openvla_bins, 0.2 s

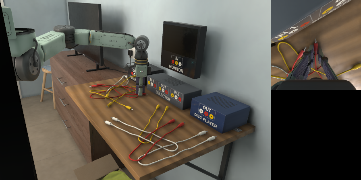R 25 8 1125, -2 92 38, 5 39 -92, 11. Base. Camera 458, 2 -92 -38

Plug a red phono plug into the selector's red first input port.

129 126 127 128 128 128 0 128 128 128
